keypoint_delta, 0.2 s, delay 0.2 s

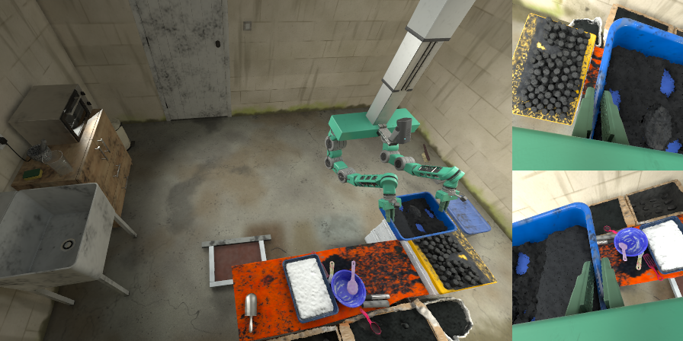R 845 1207 588, 15 71 -69, -98 1 -20, 14. L 1190 1201 665, 9 87 -49, -98 -1 -20, 13. Base. Camera 2209, 4 79 61, 100 -6 0

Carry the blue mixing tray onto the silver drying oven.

R501458500483500496510499501 L500458500514500502489499497 B500500500
